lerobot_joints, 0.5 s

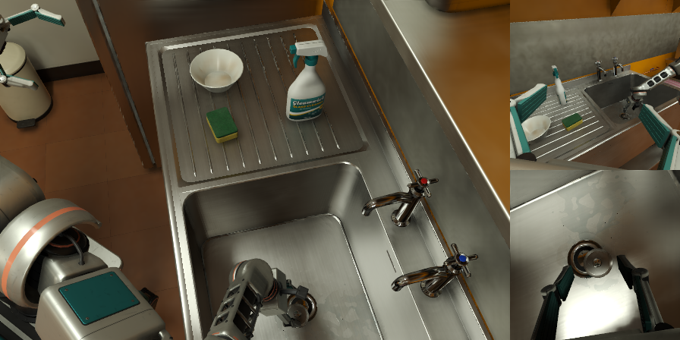R joints 63 107 -89 120 -148 60 77, 359 -689 709, 23 -36 -91, -84 -55 1, 75. L joints 91 30 -36 140 -128 74 3, 401 -30 1250, 32 -94 -15, -92 -26 -29, 144. Torso joints 193. Camera 38 -775 1915, 44 28 -85, 53 -85 0
{"right_j1.pos": 63.5, "right_j2.pos": 106.5, "right_j3.pos": -89.3, "right_j4.pos": 120.5, "right_j5.pos": -147.9, "right_j6.pos": 59.9, "right_j7.pos": 77.5, "right_grip.pos": 52, "left_j1.pos": 91.5, "left_j2.pos": 30.1, "left_j3.pos": -35.6, "left_j4.pos": 139.7, "left_j5.pos": -127.9, "left_j6.pos": 73.8, "left_j7.pos": 2.8, "left_grip.pos": 100, "t1.pos": 192.5}

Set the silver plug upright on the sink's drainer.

{"right_j1.pos": 63.1, "right_j2.pos": 104.1, "right_j3.pos": -91.5, "right_j4.pos": 116.8, "right_j5.pos": -148.5, "right_j6.pos": 56.2, "right_j7.pos": 79.6, "right_grip.pos": 32, "left_j1.pos": 91.4, "left_j2.pos": 30.0, "left_j3.pos": -35.7, "left_j4.pos": 139.6, "left_j5.pos": -128.0, "left_j6.pos": 73.8, "left_j7.pos": 2.8, "left_grip.pos": 100, "t1.pos": 192.5}
